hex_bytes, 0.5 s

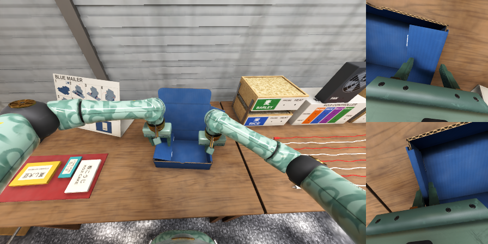R 124 527 320, 1 100 3, -100 0 6, 10. L -104 485 329, 1 100 -1, -100 1 5, 66. Base. Head 0 46. Camera 566, 0 72 69, 100 0 0

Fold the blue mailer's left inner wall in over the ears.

800800800800800800EAA80789D9C5800800800ADF800800800800800
